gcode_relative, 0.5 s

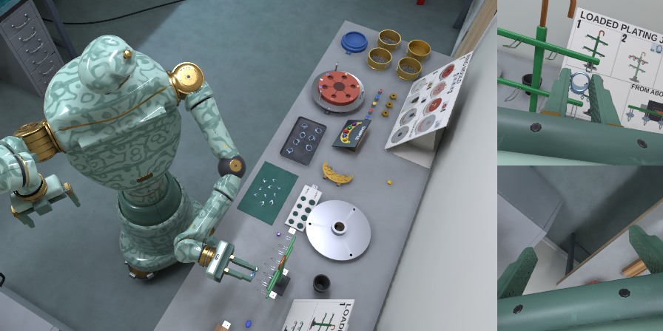R 321 -259 449, 0 0 -100, 0 100 0, 110. L 650 143 211, 78 62 -3, 62 -78 4, 23. Base. Camera 969 -59 1454, -45 26 -86, 50 87 1

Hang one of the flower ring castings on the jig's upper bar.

T2 G91 G1 X26.6 Y10.5 Z-4.7 A-1.0 B-0.1 C0.1 S0.0
